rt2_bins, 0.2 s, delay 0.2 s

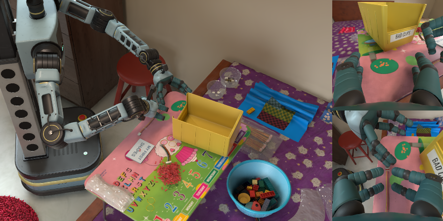R 476 -349 771, 48 52 -70, 74 -68 0, 13, tips 19 -14 109, 19 15 109, -19 15 109, -19 -15 109. L 562 -299 764, 36 -87 -34, -93 -38 0, 112, tips 19 66 131, 19 -66 131, -19 -66 131, -19 66 131. Camera 274 -1676 2259, 12 66 -75, 98 -18 0

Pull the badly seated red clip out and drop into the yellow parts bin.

0 128 128 128 128 128 128 227 128 128 128 128 128 128 128 128 128 128 128 128 129 128 126 128 128 128 0 128 128 128 128 128 128 128 128 128 128 128 128
